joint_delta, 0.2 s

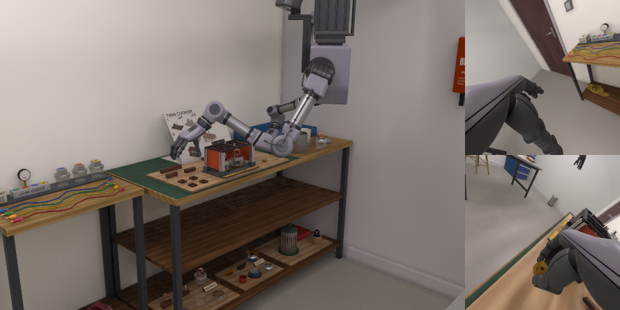R joints -5 53 63 96 -74 -104, 293 -566 77, 0 -1 -100, 36 93 -1, 23, tips 15 27 124, 22 65 125, 5 65 125, -11 40 59, -27 37 54. L joints 22 19 100 1 -84 34, 578 428 327, 12 -3 -99, -83 -55 -9, 96, tips 15 12 123, 26 -105 124, 5 -106 125, -16 -106 122, -40 -102 103. Torso joints 769. Base. Camera 76 2350 897, 15 -95 -28, -99 -16 0

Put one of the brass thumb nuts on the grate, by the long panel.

R468535609520535607485t502521493i499492498m500490497r500501498l500501499 L500500500499500500500t500500500 B500500500
